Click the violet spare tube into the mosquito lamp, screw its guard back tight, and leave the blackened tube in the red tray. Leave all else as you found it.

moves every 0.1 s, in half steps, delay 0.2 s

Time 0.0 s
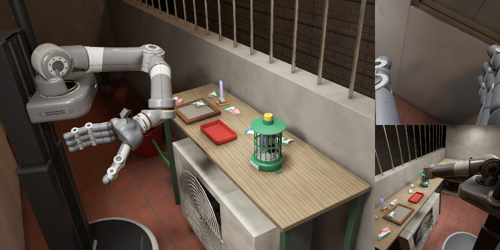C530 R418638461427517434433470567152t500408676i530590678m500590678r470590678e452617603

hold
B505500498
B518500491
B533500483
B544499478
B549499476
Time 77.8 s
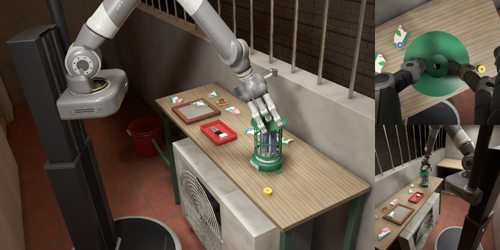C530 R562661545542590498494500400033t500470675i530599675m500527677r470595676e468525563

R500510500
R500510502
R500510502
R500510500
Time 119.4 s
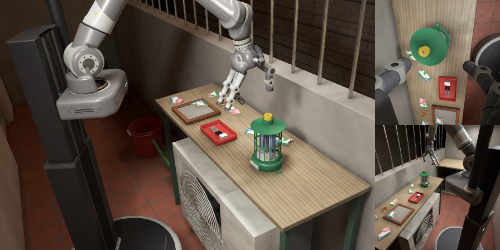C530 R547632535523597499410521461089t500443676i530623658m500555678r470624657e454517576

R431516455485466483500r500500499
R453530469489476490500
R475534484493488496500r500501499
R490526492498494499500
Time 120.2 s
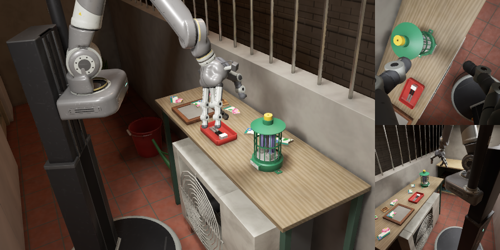C530 R527635522542591498438527426089t500443676i530625657m500555678r470625656e436504558

hold
hold
hold
hold
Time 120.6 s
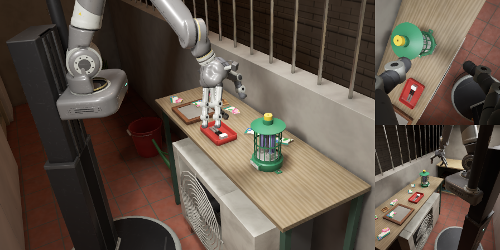C530 R527635522542591498438527426089t500443676i530625657m500555678r470625657e436504558

hold
hold
hold
hold
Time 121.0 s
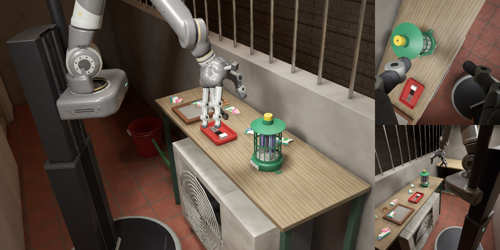C530 R527635522542591498438527426089t500443676i530625657m500555678r470625657e436504558

hold
hold
hold
hold
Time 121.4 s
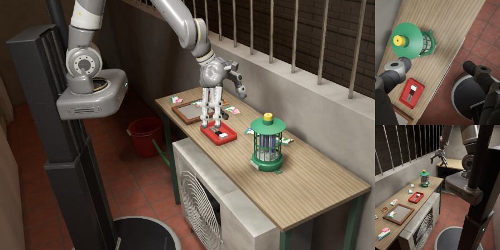C530 R527635522542591498438527426089t500443676i530625657m500555678r470625657e436504558

done
